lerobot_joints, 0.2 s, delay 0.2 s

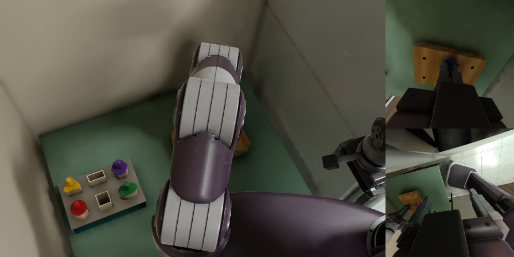R joints -14 5 25 147 0 3 79, 230 -147 313, 0 0 -100, -91 -42 0, 94. L joints -5 50 59 45 0 26 35, 472 156 95, 0 0 -100, 50 -87 0, 12. Torso joints 884. Base. Camera -141 208 1175, 48 -1 -88, 7 -100 5
{"right_j1.pos": -13.8, "right_j2.pos": 4.6, "right_j3.pos": 25.4, "right_j4.pos": 146.8, "right_j5.pos": -0.3, "right_j6.pos": 3.0, "right_j7.pos": 79.3, "right_grip.pos": 100, "left_j1.pos": -4.6, "left_j2.pos": 49.5, "left_j3.pos": 59.4, "left_j4.pos": 44.7, "left_j5.pos": 0.0, "left_j6.pos": 26.3, "left_j7.pos": 34.6, "left_grip.pos": 13, "t1.pos": 884.0, "forward.pos": 0.0, "left.pos": 0.0, "turn_left.pos": 0.0}

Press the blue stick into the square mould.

{"right_j1.pos": -13.9, "right_j2.pos": 4.6, "right_j3.pos": 25.4, "right_j4.pos": 146.8, "right_j5.pos": -0.3, "right_j6.pos": 3.0, "right_j7.pos": 79.5, "right_grip.pos": 100, "left_j1.pos": -2.2, "left_j2.pos": 33.3, "left_j3.pos": 64.3, "left_j4.pos": 55.7, "left_j5.pos": -0.1, "left_j6.pos": 26.7, "left_j7.pos": 36.4, "left_grip.pos": 0, "t1.pos": 884.0, "forward.pos": 0.0, "left.pos": -0.1, "turn_left.pos": 0.0}
